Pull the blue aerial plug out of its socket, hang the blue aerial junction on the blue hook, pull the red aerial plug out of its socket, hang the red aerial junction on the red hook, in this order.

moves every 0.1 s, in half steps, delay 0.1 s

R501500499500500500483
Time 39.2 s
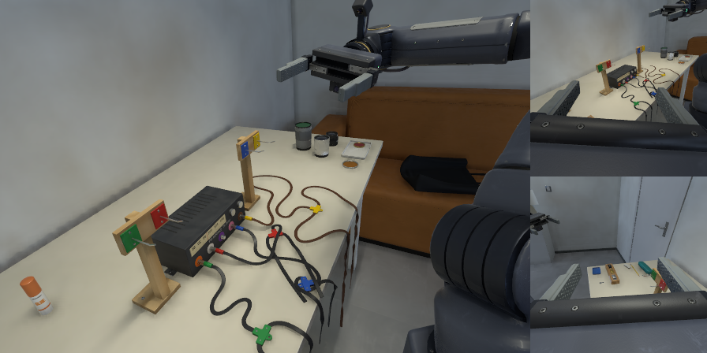C529 R517525367430511429429484568110e617513356 L505543236470507595593522528110e583490186

R497510503511498503500 L501500499
R489528509528492508472
R479546516544488514500
R474562522557484518470
R470576529564482520500
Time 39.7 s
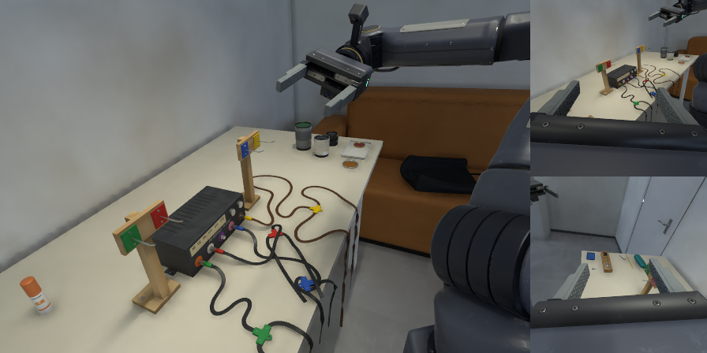C529 R514532369433522429427464557079e614514360 L505543236470507595593522528110e583490186

R467582532563480518489
R461588535564480517500
R460592536564478517490e470518540
R461594538564478514500e470520538
R461594541563478513491
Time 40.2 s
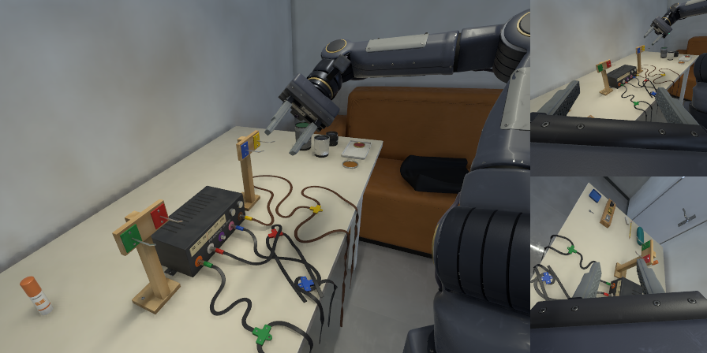C529 R504555378441551438429430510050e606518372 L505543236470507595593522528110e583490186

R460592539564478511500
R460592539564478508492
R463588539561478506500
R466586539561478503497
R467582538561480500500
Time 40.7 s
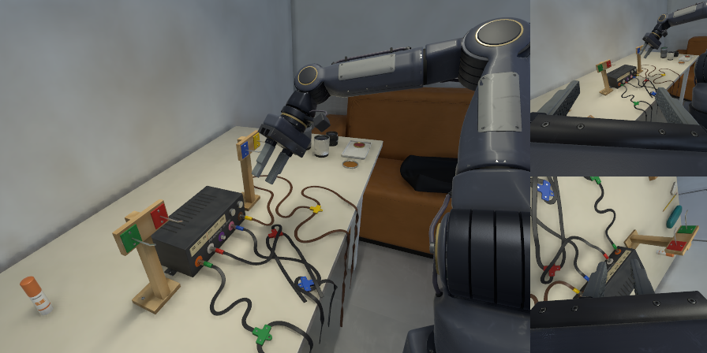C529 R494580389447576462439434456030e596522379 L505543236470507595593522528110e583490186

R468578536559480496500
R471570533556482493500
R474566533556482490500
R475566532556484487500
R477564530553486485500
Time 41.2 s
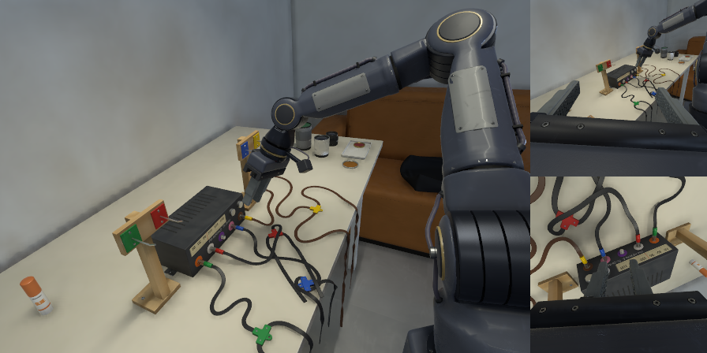C529 R485600399456590497449472419030e582518381 L505544236470507595593522528110e583490186

R478558526542490485500
R479552522528494491500
R488536513513498495500
R497516506504500498500
hold
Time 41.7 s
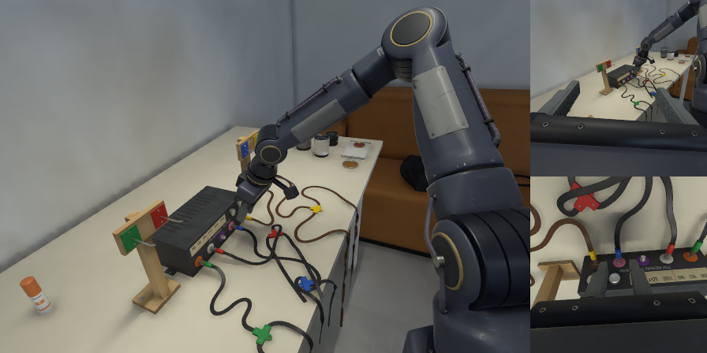C529 R480614405463591519455500411030e564516381 L505544236470507595594522528110e583490186

hold
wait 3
R504496498
hold
hold
hold
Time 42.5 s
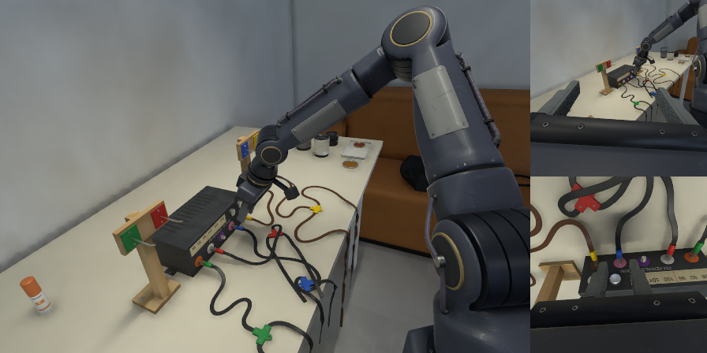C529 R480614405463591519454500411030e565515380 L505544236470507595594522527110e583490186

R496518502
R489538506
R485544507
R486540506
R487534505
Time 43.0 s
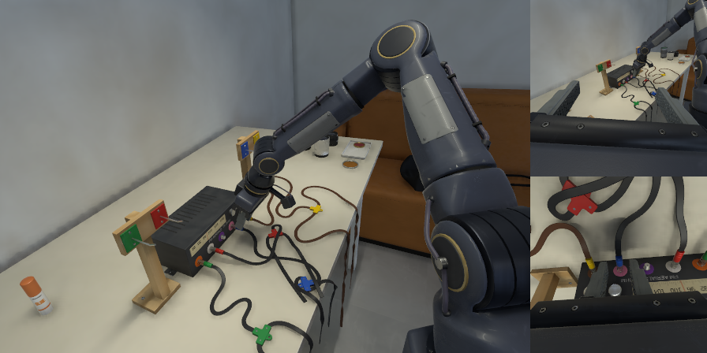C529 R478621406463591519454500411030e561520384 L505544236470507595594522527110e583490186

R490528504e489532520
R494514503e498522514
R500504500500502500500e500510506
hold
R501498499500500500469 L501498499
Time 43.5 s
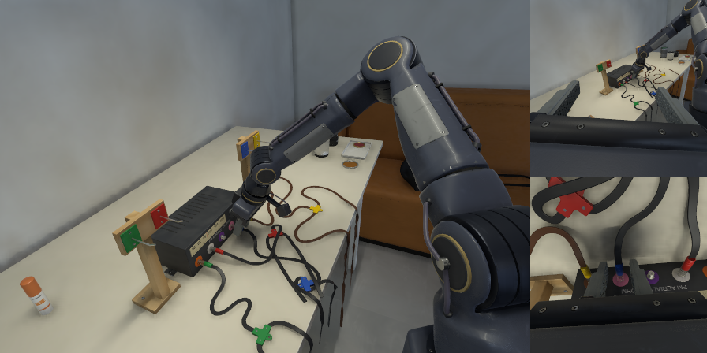C529 R475627407463591519454500411030e559526388 L505544236470507595594522528110e583490186

hold
hold
hold
hold
hold
hold
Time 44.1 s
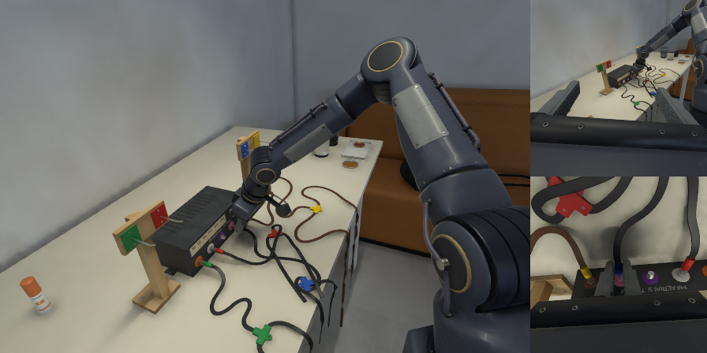C529 R475627407463591519454500411010e559526388 L505543236470507595594522527110e583490186

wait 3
R511498494
R521498490
R531498485
R534500482
R528506482e514494497
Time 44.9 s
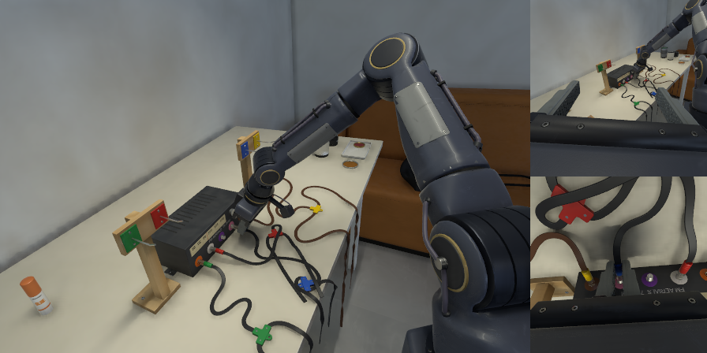C529 R478627406463591519454500411010e561524387 L505543236470507595594522527110e583490186

R525516482e517506505
R520518488e514514511
R510518493500500500511e509516511
R504510496e504512507
R503502497
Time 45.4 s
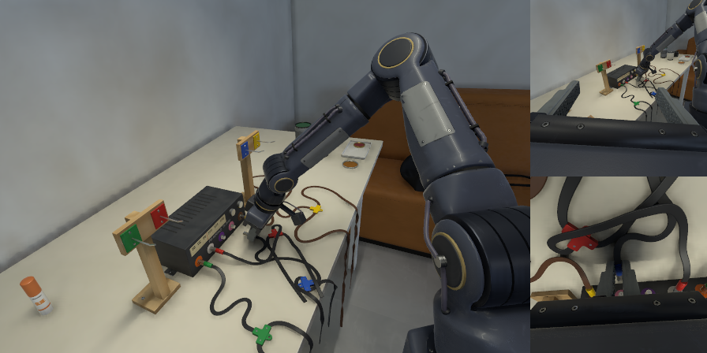C529 R484631402464591519454500411010e564526388 L505543236470507595594522527110e583490186

hold
hold
hold
hold
hold
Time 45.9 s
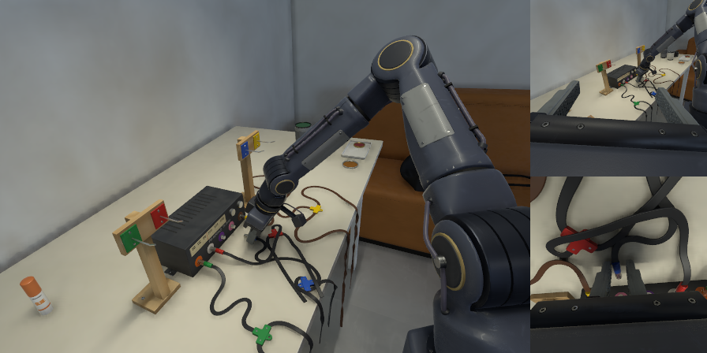C529 R484631402464591519454500411021e564526388 L505543236470507595594522527110e583490186

hold
hold
hold
hold
hold
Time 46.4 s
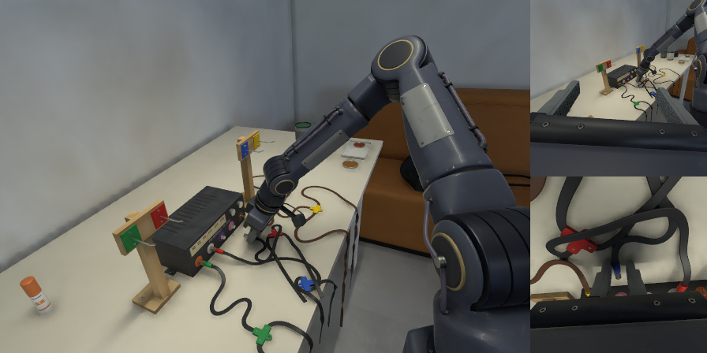C529 R484631402464591519454500411021e564526388 L505543236470507595594522527110e583490186

hold
hold
hold
R511476491500502500504
R524454484499506499509
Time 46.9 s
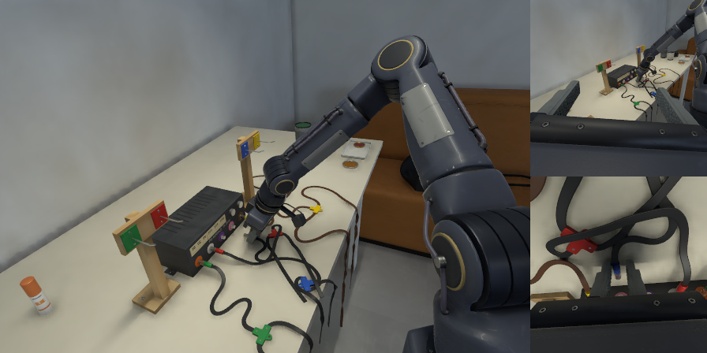C529 R484631402464591519454500411021e564526388 L505543236470507595594522527110e583490186

R538446475496528493500
R544454468490550488513
R544464465487564488500
R544472465487572490504
R544478462489574495500e481456457
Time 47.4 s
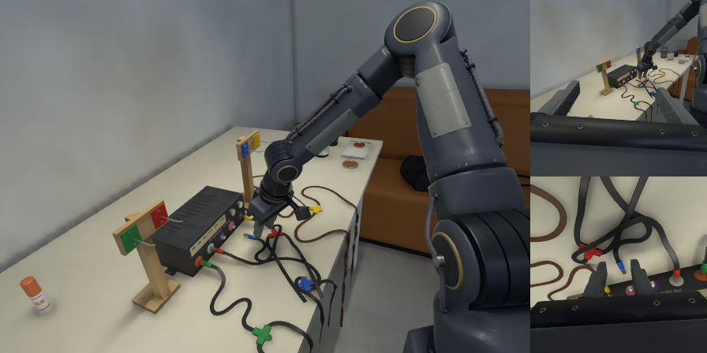C529 R493620396477595523428499430034e565513378 L505543236470507595594522528110e583490186

R544480459490576499504
R547482456490580502500
R550486454490580507504
R548490452488580513500
R544494451486578517504
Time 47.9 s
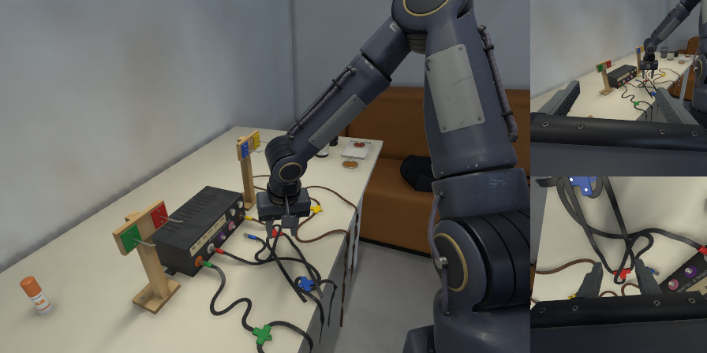C529 R505615385493597524400494495046e562502366 L505544236470507595594522527110e583490186

R540496452484578520500
R536500457482572522500
R533502457479570525500
R529504458477566527500
R522504468477556525500
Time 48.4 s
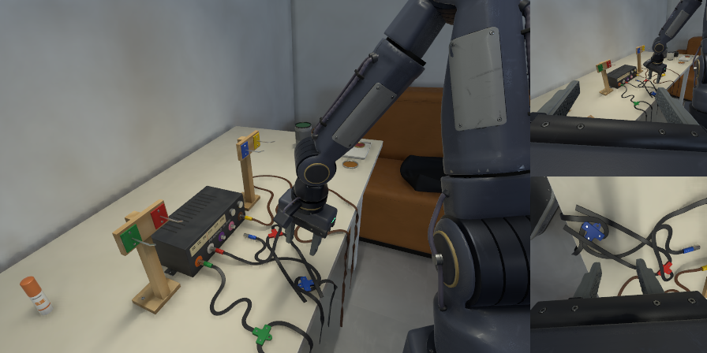C529 R515615373488598514423482561050e564493352 L505543236470507595594522527110e583490186

R514504477478544520500
R511506480478540520500e507498493
R509506481475540523500e523504514
R509506481470546526500e552514536
R508508486469542523500e571526551
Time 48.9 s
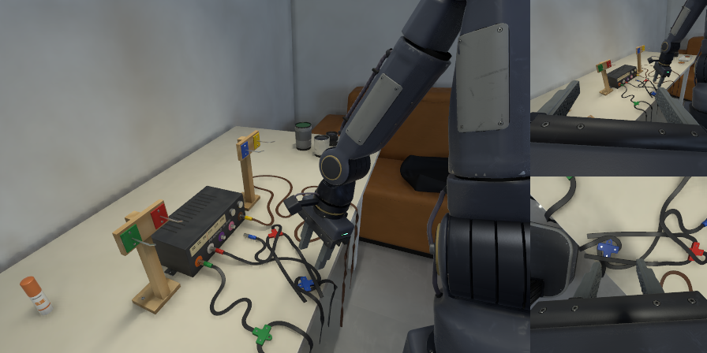C529 R519617366470595501464488592050e569491349 L505543236470507595594522527110e583490186

R507514487475530518500
R504512490483518512500
hold
hold
R501500499
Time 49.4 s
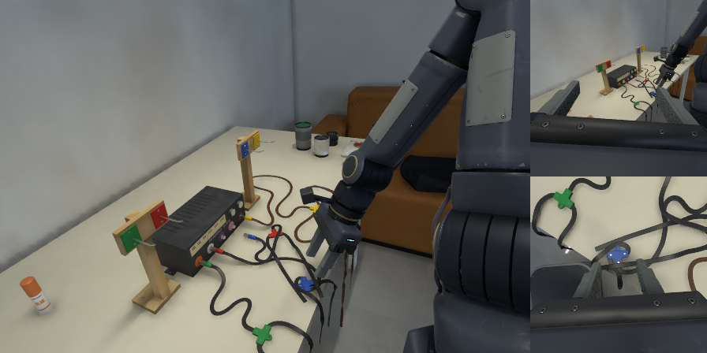C529 R520619363458591493483500599050e579496357 L505543236470507595594522527110e583490186

hold
R499502499500500500497
R489516497
R479528496500500500496
R476534494
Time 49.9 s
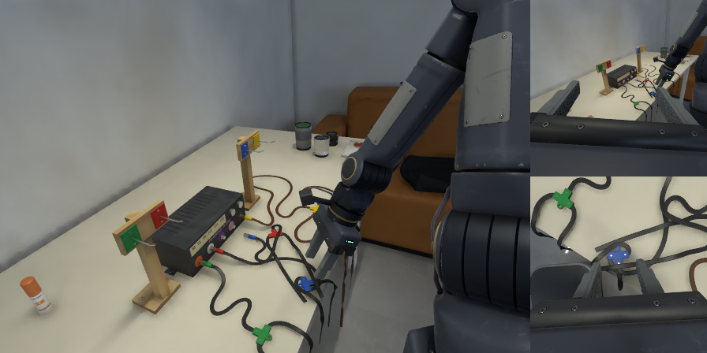C529 R519620363458591493483500599050e578498360 L505543236470507595594522528110e583490186

R479534493
R487530496
R496524499
R500520500
R501518499
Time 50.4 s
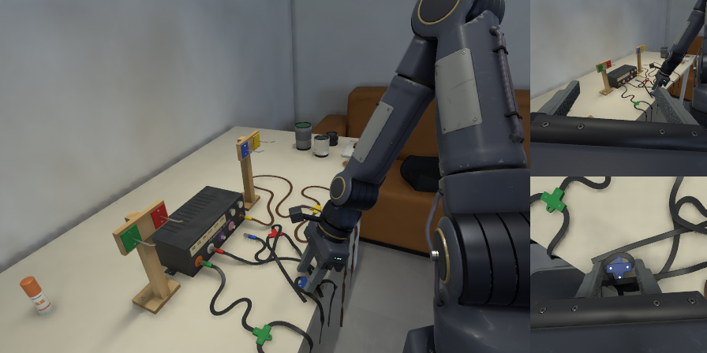C529 R514629362458591493483500599046e572505370 L505543236470507595594522528110e583490186

hold
R503502500
hold
R500500500500500500460
R500500500500500500460
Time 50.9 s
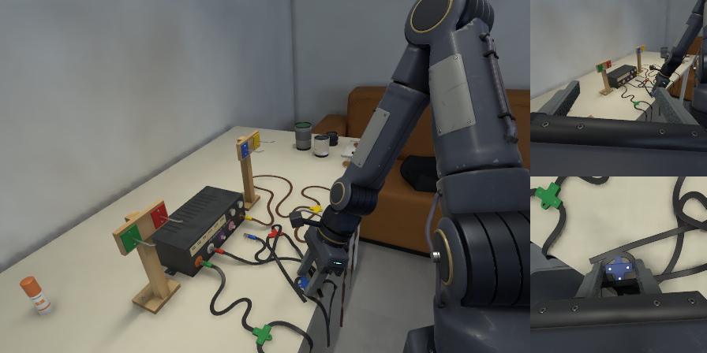C529 R514631362458591493483500599045e571507373 L505543236470507595594522528110e583490186

R501500499500500500460
R501500501501500501490
R501500501503500500490
R501500501501500499490
hold
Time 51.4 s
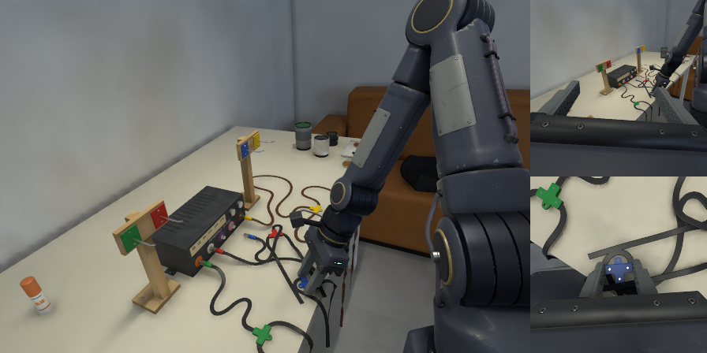C529 R514631362458590493483500599039e571508373 L505543236470507595594522527110e583490186

hold
hold
hold
hold
hold
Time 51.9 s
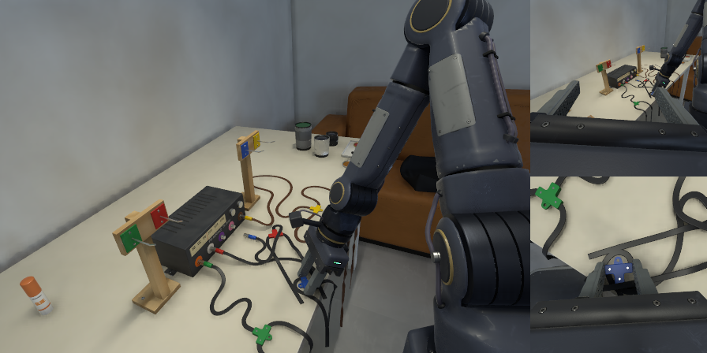C529 R514631362459591492483500599039e571507373 L505543236470507595594522528110e583490186

hold
hold
hold
hold
R487474502
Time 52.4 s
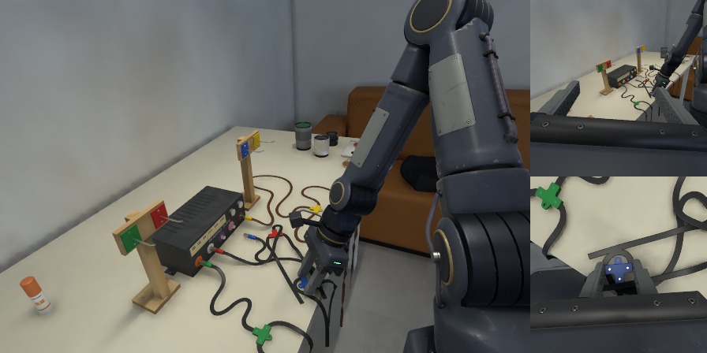C529 R514631362459591492483500599039e571507373 L505543236470507595594522528110e583490186

R475442506
R469414521496502502500
R471402539493506504500
R482410557493510510500e497454419
R489420570493514516500e480466431
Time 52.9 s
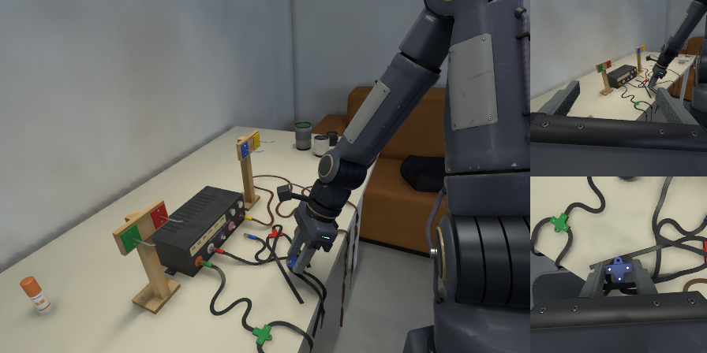C529 R508616366458590492485502599039e570495357 L505543236470507595594522527110e583490186

R496428582496518524500
R502430596501524534500
R505436605505528544500
R505446599510528545500e573516539
R506456589511528546500e603528551
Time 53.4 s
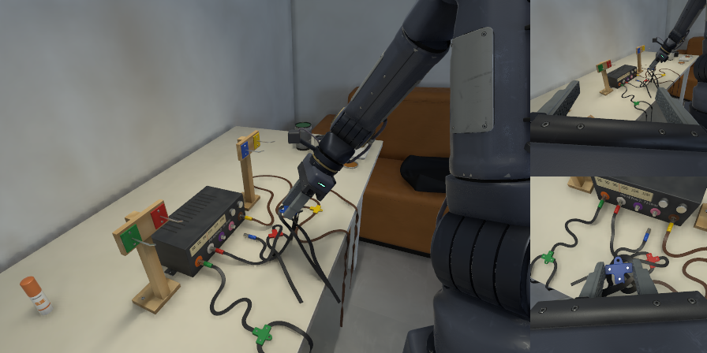C529 R507597388437577500503502600039e566490346 L505544236470507595594522528110e583490186

R506462578512526545500e620544554
R505468571514524546500e636564557
R503470564514524546500
R500474552512522545500
R500476547515522545500e606610551
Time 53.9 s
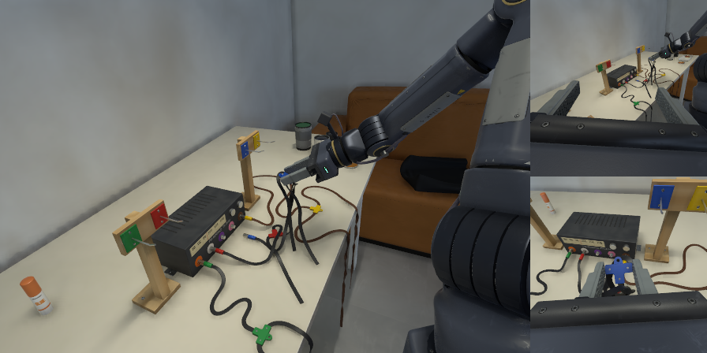C529 R508587410412540526528498596039e605510363 L505543236470507595594522527110e583490186

R497478544515520545500
R495478543517520546500
R491480541515518539500
R483486539512514528500
R481490529508508518500
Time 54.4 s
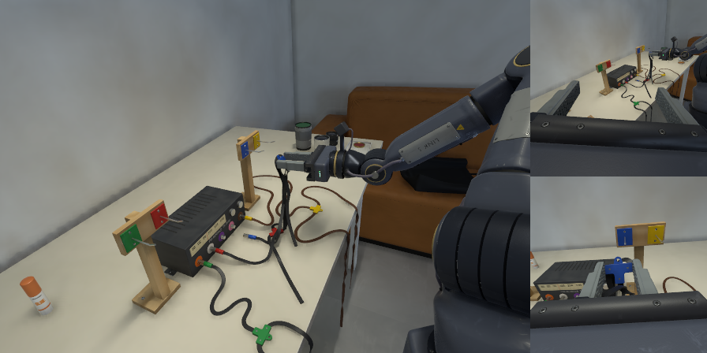C529 R506582421410503543543500590039e616531374 L505543236470507595594522527110e583490186

R490496513
hold
hold
hold
hold
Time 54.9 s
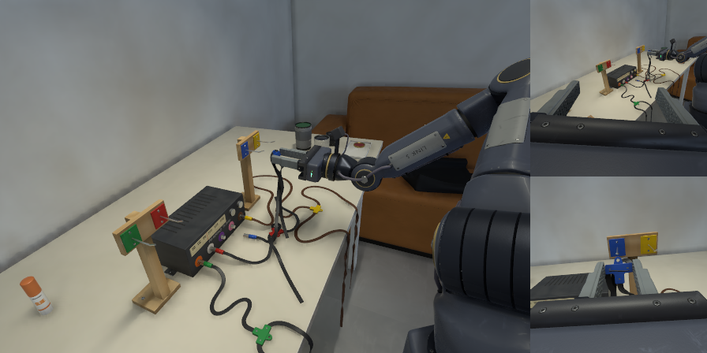C529 R504581425412494546546501589039e615537378 L505543236470507595593522527110e583490186

hold
R499498499
R497498497
hold
hold
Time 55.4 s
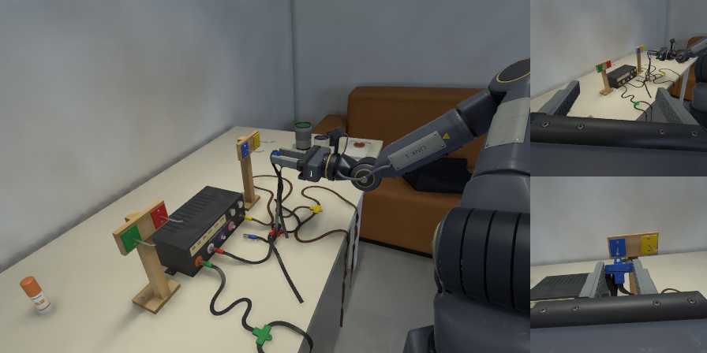C529 R503581425411494546546501589039e615537378 L505543236470507595594522527110e583490186

R501498499
hold
R497496500
R487492505
R479490508
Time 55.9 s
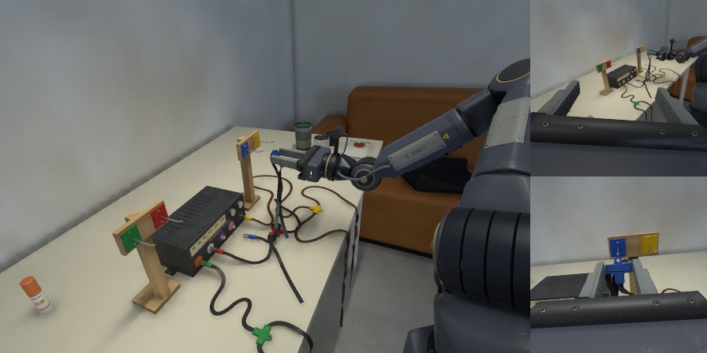C529 R503581425411494546546501589039e614537379 L505543236470507595593522527110e583490186

R479494508
R485498507501502501500
R489502506
R490502504
R490502504
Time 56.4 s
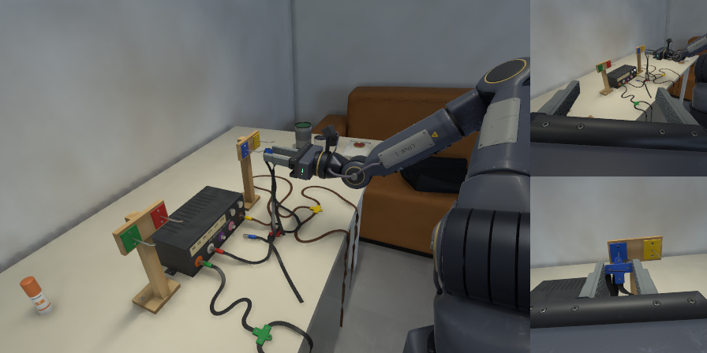C529 R498580427412493547547500588039e611538381 L505543236470507595594522527110e583490186

R490504504
R490504504501500501500
R489504503503500506500
R489504503504500510500
R489504506504500510500
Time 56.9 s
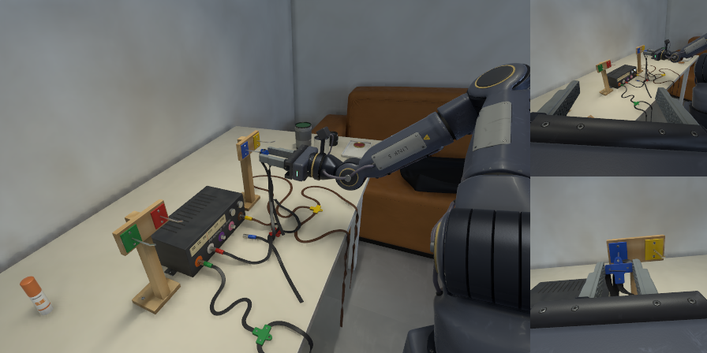C529 R495581428412491547547500588039e609541384 L505543236470507595593522528110e583490186

R489502506504500510500
R486502506506500508500
R483502506504500507500
R482500508503500508500
R483500509503500508500
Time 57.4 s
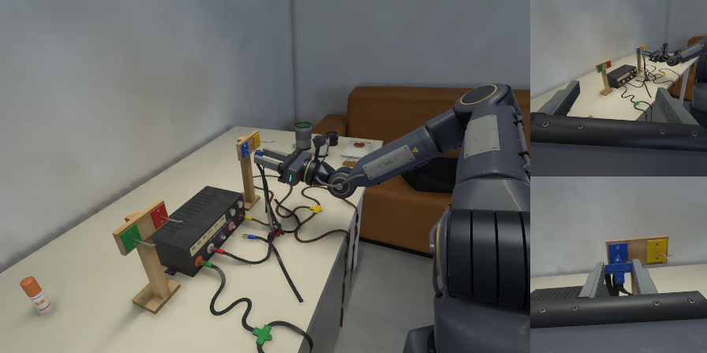C529 R492582430413482546547500588039e606550388 L505543236470507595594522527110e583490186

R486500506503500506500
hold
R497498500
hold
hold
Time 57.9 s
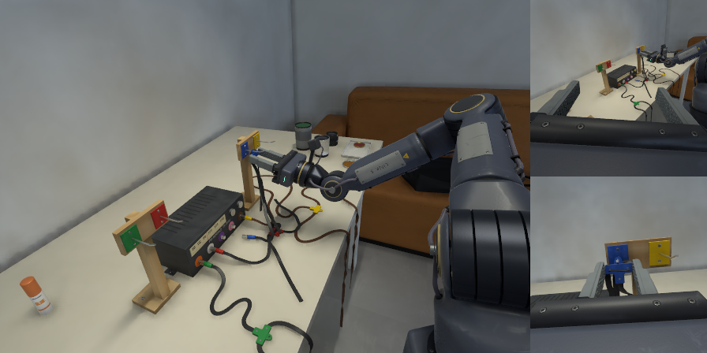C529 R489582432414478546547501588039e604555390 L505543236470507595593522527110e583490186

hold
hold
R501498499500500500512
hold
hold
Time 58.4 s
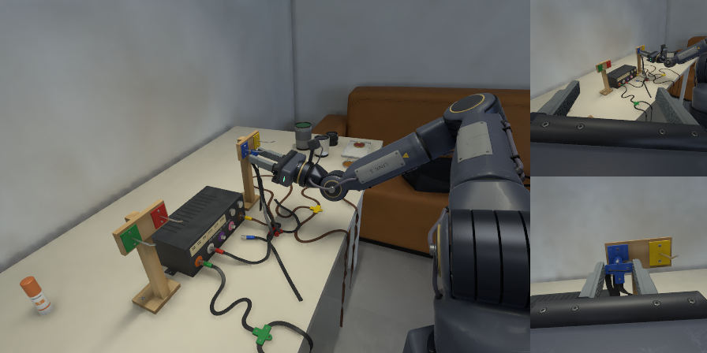C529 R489582432414478546547501588039e604555390 L505543236470507595594522527110e583490186

hold
hold
hold
R504498496
R518498490
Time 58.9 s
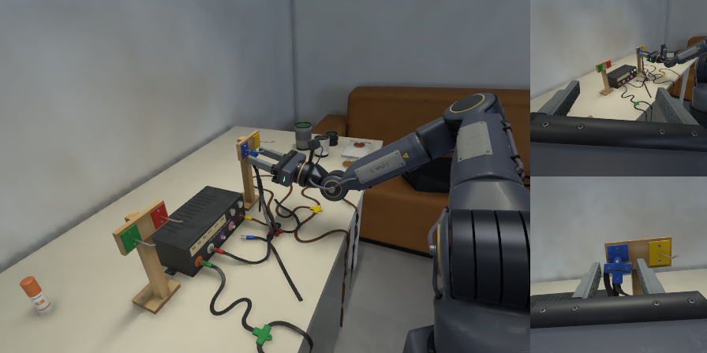C529 R489582432414478546547501588051e604555390 L505543236470507595594522527110e583490186

R535498481
R552498472
R557498469
R550498473
R535498481
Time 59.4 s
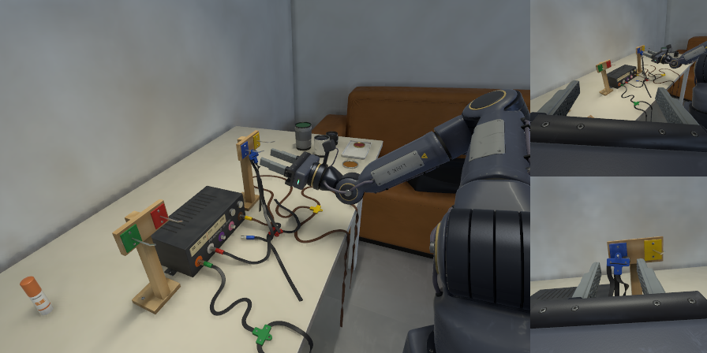C529 R499582427414478546547501588051e612552385 L505543236470507595594522527110e583490186

R517498488
hold
hold
hold
hold
R494504492514498486496e489472500
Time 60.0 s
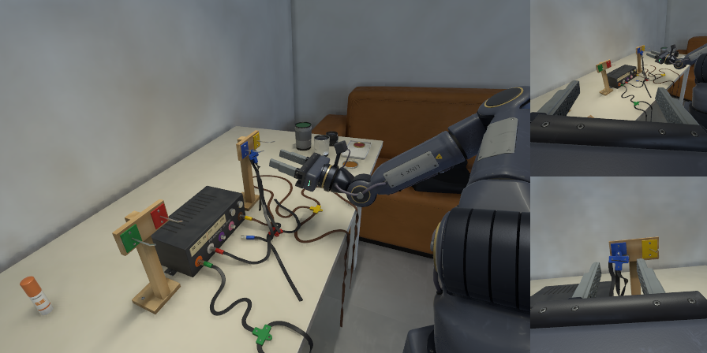C529 R503582424414478546547501588051e616551382 L505543236470507595594522527110e583490186

R488508483528496468494
R482508478539494457500
R481510474547492451500
R478512468551488449500
R477514467551486449496
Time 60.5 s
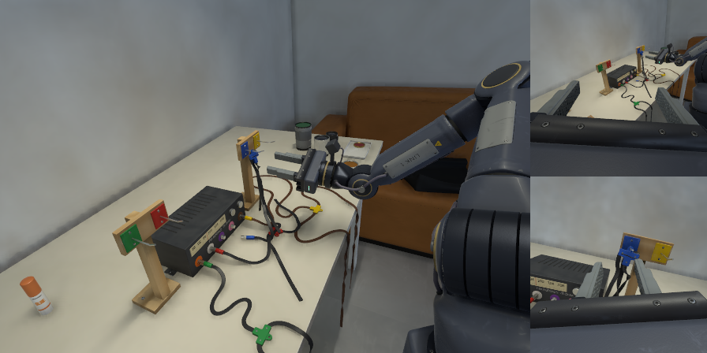C529 R500584420408493538538464585045e610538381 L505543236470507595593522528110e583490186

R475516465551484452500
R474516461554480452500
R474516461554478455500
R472518460557476455496
R471520458556476456500e436442480
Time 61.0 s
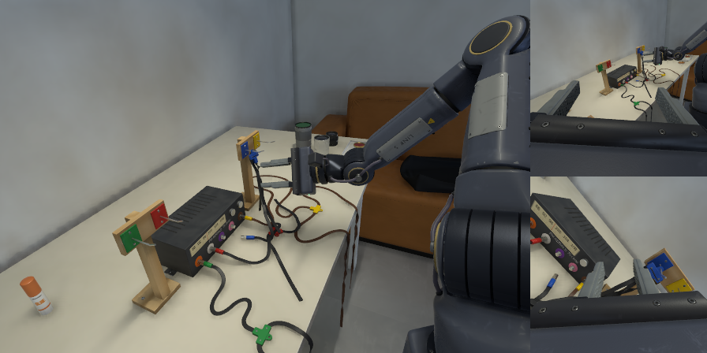C529 R492589410406522524494416554037e595517376 L505543236470507595593522528110e583490186

R471520458556474456500e432444476
R471520458554470458500e436452475
R472520460554468458496
R472520460551468458500
R474522461548466458500
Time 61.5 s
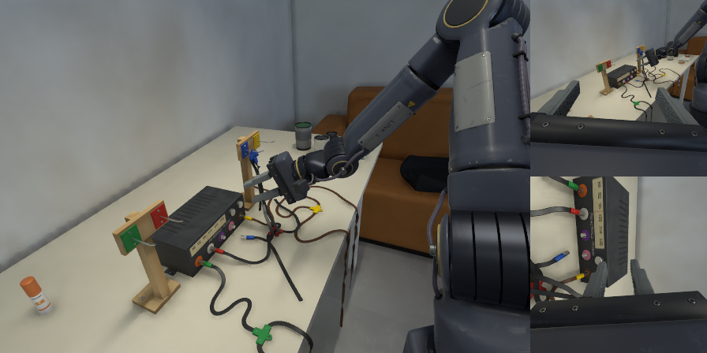C529 R485595400413545518455411506033e581507371 L505543236470507595593522528110e583490186

R472524462550464456500
R475524465547462456497
R475524465543462458500
R477524469540460458500
R479524469539458457500e475514518
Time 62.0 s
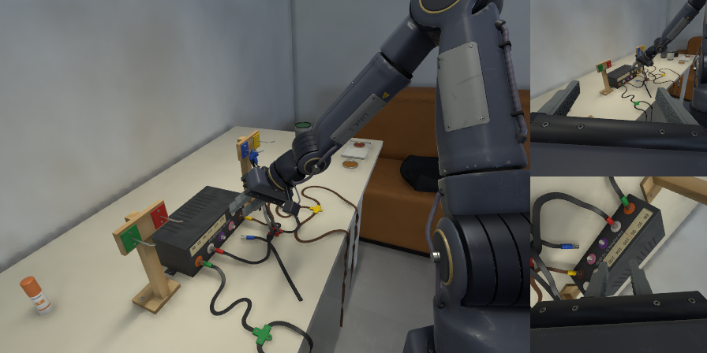C529 R478601391430569517433443452030e567501366 L505543236470507595593522528110e583490186

R482526475536458454500e478526532
R482528475531456453500e471538542
R481530479527458454500
R481536485520468464500
R481538491511478477500
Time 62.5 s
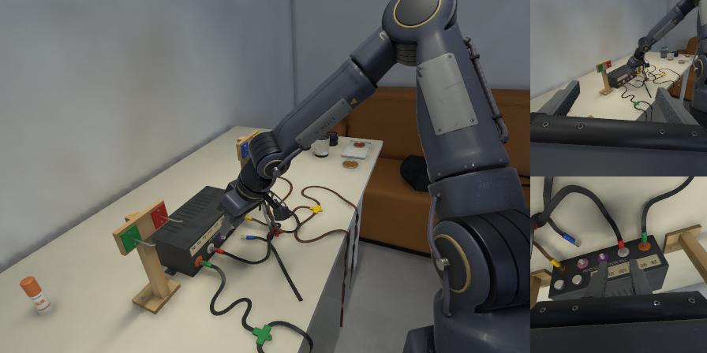C529 R472609384456588518446490416030e559509374 L505543236470507595594522528110e583490186

R489526495504488487500
hold
hold
hold
hold
